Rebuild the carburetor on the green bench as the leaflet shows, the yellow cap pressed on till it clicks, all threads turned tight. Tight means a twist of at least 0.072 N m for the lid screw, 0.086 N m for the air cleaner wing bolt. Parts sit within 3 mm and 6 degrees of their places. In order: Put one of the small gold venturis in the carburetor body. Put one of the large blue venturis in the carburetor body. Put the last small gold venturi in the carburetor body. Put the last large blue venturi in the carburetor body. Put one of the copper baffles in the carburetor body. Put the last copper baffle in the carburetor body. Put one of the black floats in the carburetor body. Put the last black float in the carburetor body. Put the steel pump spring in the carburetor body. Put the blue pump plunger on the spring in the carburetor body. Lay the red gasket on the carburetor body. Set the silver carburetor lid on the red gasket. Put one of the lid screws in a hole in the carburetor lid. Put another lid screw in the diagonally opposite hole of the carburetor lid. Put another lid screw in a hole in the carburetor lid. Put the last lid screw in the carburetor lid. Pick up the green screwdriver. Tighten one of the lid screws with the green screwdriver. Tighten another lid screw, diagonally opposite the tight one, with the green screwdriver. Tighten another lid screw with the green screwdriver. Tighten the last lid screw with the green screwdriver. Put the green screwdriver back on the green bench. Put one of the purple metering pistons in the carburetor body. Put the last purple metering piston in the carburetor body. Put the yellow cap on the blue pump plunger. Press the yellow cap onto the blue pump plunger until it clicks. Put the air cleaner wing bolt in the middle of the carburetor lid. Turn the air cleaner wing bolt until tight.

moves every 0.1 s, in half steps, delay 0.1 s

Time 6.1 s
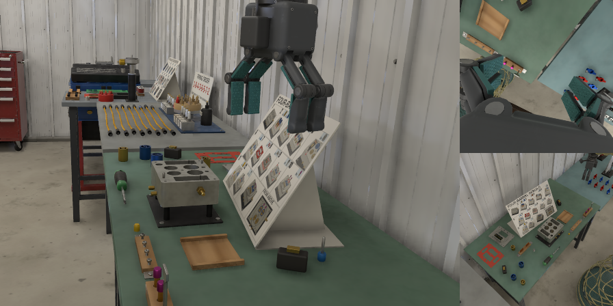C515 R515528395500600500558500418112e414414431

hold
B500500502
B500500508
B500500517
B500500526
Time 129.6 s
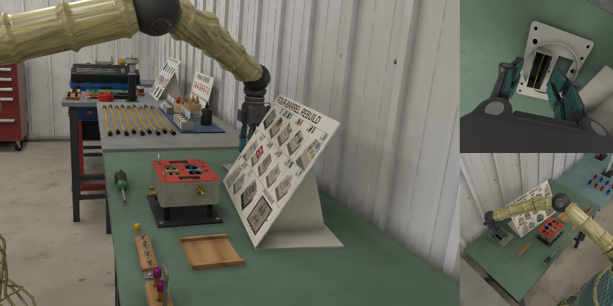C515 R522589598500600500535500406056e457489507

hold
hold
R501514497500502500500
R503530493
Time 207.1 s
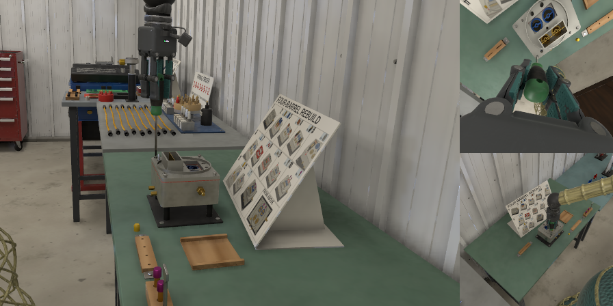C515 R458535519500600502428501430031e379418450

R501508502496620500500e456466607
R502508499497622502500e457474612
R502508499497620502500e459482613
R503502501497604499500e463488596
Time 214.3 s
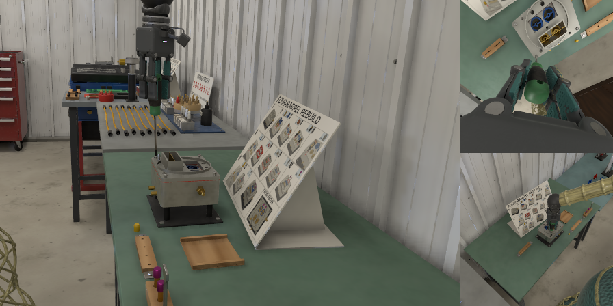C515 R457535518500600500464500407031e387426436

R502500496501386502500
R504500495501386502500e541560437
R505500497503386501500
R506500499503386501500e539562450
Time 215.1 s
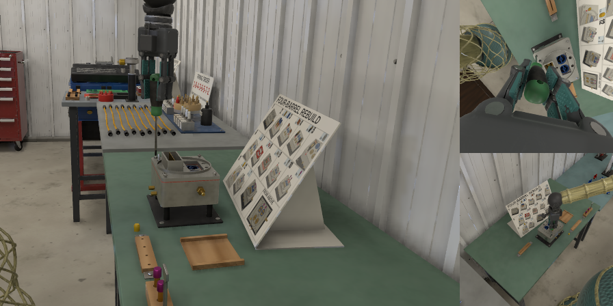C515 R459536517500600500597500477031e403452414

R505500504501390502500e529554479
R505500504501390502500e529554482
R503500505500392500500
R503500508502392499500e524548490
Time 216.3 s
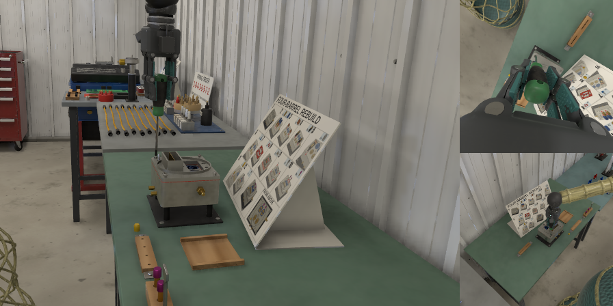C515 R459536517500600501595500531031e406457412

R493506497497610499500
R493508497498612501500e471444530
R493508500498614501500e470444535
R494508501496614500500e468442543
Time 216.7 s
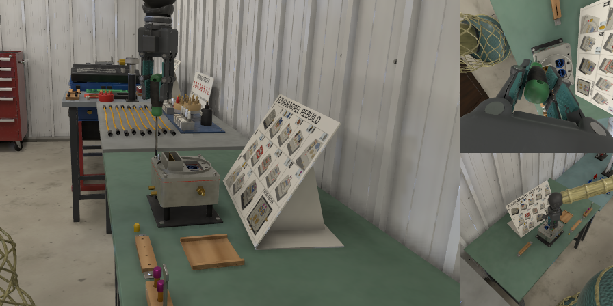C515 R458536517500600501588501452031e400446417

R495508503497616502500e468440551
R495508503497616502500e467440556
R498508504497616499500e464440563
R499508503497616499500e462442568
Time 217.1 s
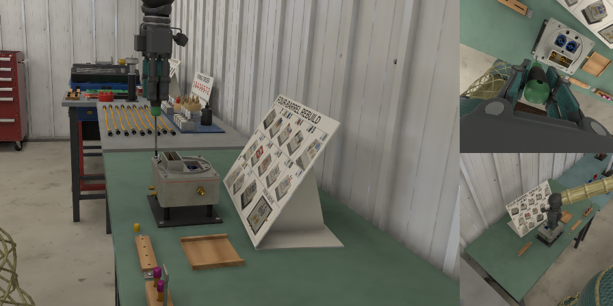C515 R457536518500600501522501402031e392433428

R501508502496614500500e461444577
R501510502496614500500e458446583
R501510502496616500500e456448589
R501510502496616500500e458452595
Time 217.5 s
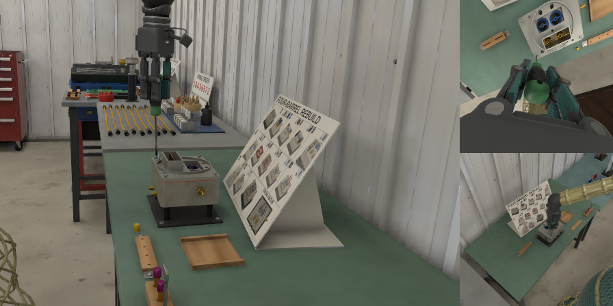C515 R457536519500600502442501419031e383422443

R500510500496616500500e457458598
R503510501497616502500e459466601
R502510499497598502500e467476591
R502510499497554502500e483490556
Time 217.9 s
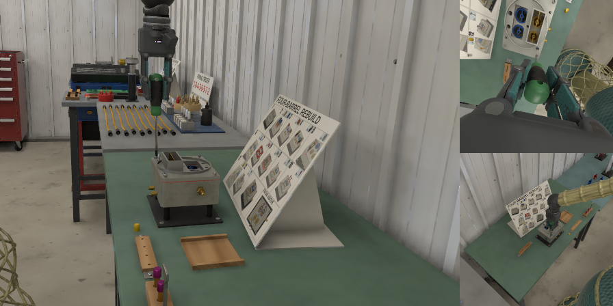C515 R458536520500600502401501489031e374414462

R499510498497518502500e498498523
Re504502510
hold
R499508498497500502500
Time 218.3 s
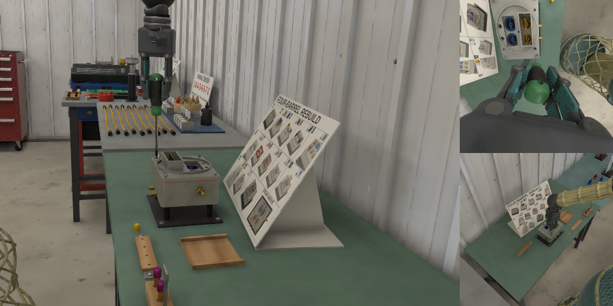C515 R458536520501600501400501503031e373414464

R499504498497494502500
R499498498498486504500
R502486499501478502500
R500480500500460500500e510506459
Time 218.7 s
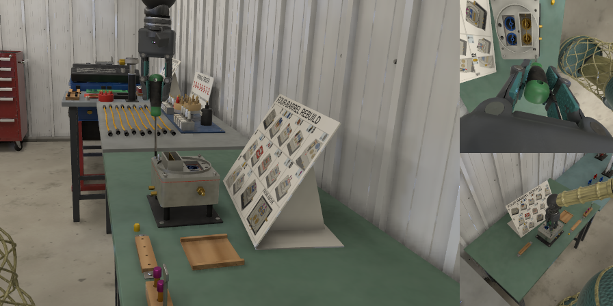C515 R458535520499600500400499495031e374414462

R497486499500430500500e523516439
R500494500501406502500e537528423
R503496501503396501500
R500496500503392501500e543542419
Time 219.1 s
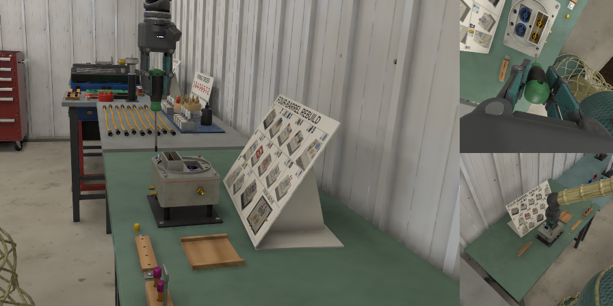C515 R458533520500600500419500442031e381419447

R498494501501390502500e546548422
R500496500500390500500e545552429
R501498502501390502500
R499496503501390502500e541556441
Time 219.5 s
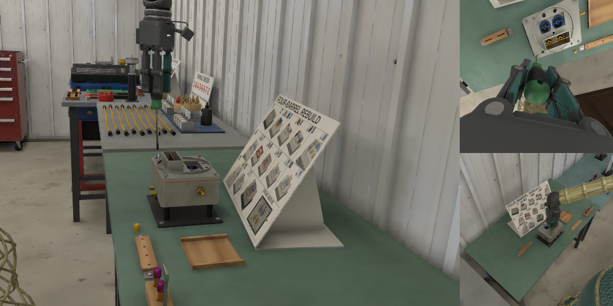C515 R458532519500600500488500401031e390430431

R498494501501390502500
R500496500501390502500e538556451
R501498502503390501500
R501498502503390501500e534558460
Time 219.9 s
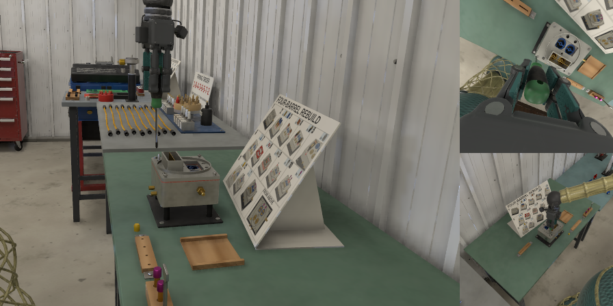C515 R458531519500600500565500424031e398442421

R500496500500390500500e533558465
R500496500500390500500
R498496501501390502500e529552475
R499496503501390502500e530554476
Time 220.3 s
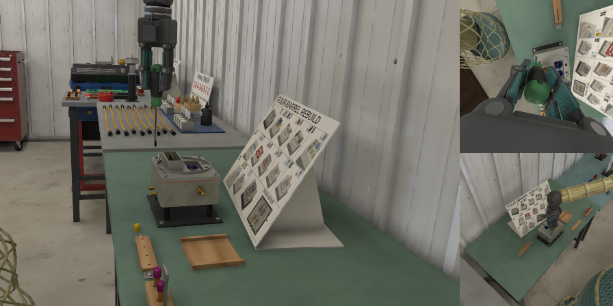C515 R458530519500600500600500497031e405454414

R502496499501390502500e527552479
R502496499500390500500e524550482
R500496500500392500500
R499498503501394502500e521546489
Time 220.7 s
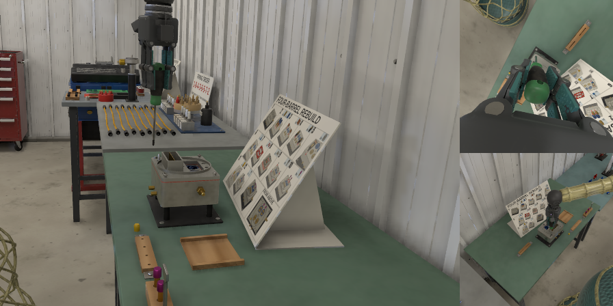C515 R458530519500600500570500572031e410465410

R501498502501396502500e521548489
R502500499501396502500e520548490
R500500500500394500500
R498502501500394500500e517542494
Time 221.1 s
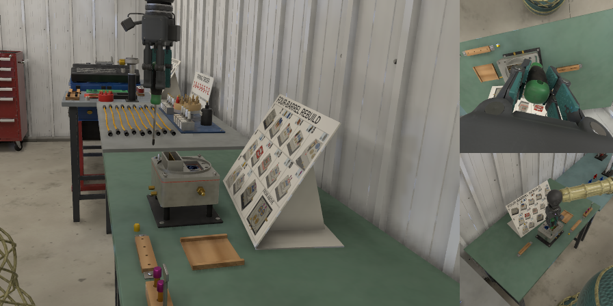C515 R458529519499600500498500600031e414474408

R498504501500396500500
R500506500501400502500e517546494
R500508500501422502500
R500512500500450500500
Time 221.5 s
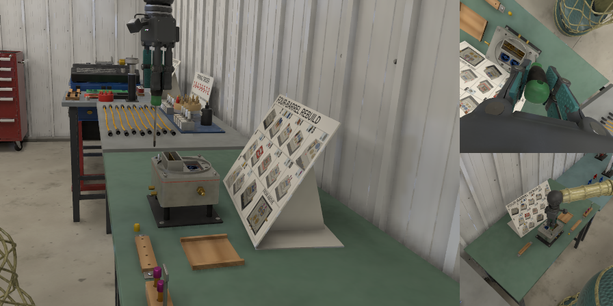C515 R458530519500600500430500571031e418483407

R501506502500476500500
R498502501500492500500
hold
hold
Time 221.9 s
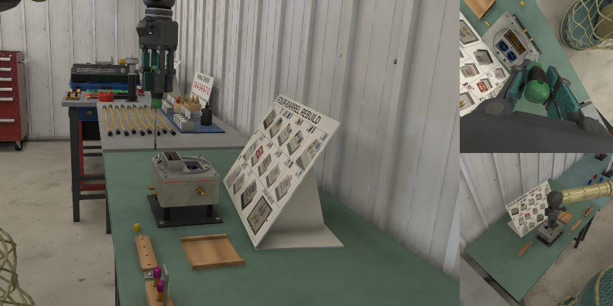C515 R458532519500600500419500559031e418484407

R501510506
R502522511e509514506
R503524508e509520504
R501518502500508500500e504508502
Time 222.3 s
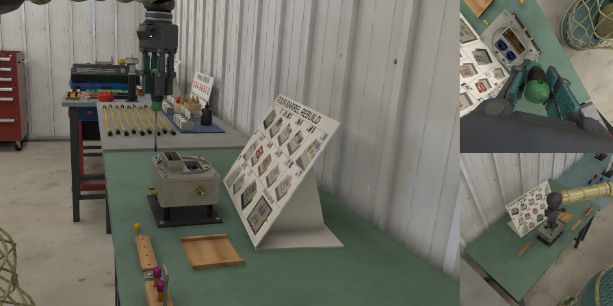C515 R458535520500600500419500559031e419487408

R502510499500544500500e496488500
R502504499499582498500e491474501
R504504500500600500500
R505504497500604500500e488466503
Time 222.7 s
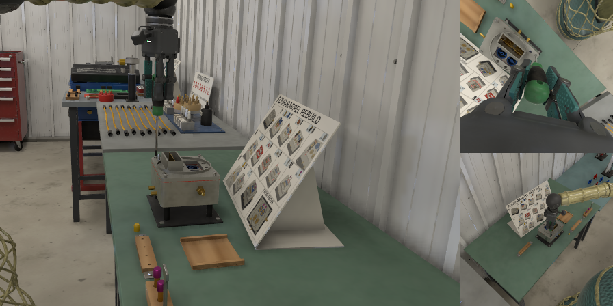C515 R459536520500600500450500586031e418482408

R503504498500606500500
R502502496502604499500e484466501
R502502499502574499500
R501502502502532499500
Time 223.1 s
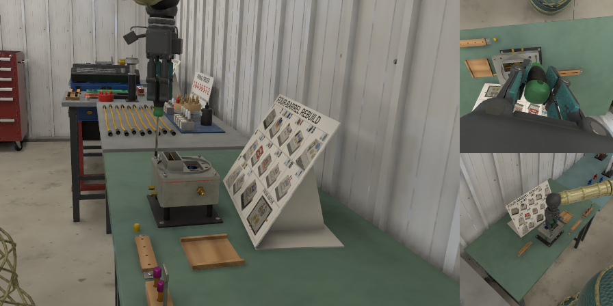C515 R460537519500600499523501597031e415475409

hold
hold
R500502500502536499500e495494496
R501506497502572499500
